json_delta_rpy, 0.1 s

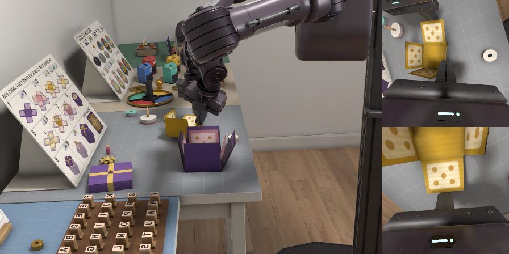R 458 -60 28, 0 -3 -100, 99 -15 0, 0. L 412 72 71, 32 -38 -87, -91 12 -39, 0. Base. Camera 43 1320 568, 28 -88 -37, -96 -28 -6

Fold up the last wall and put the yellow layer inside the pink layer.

{"right": {"position": {"x": -0.1, "y": 2.8, "z": 4.9}}, "left": {"position": {"x": -0.2, "y": 0.1, "z": -3.1}}}
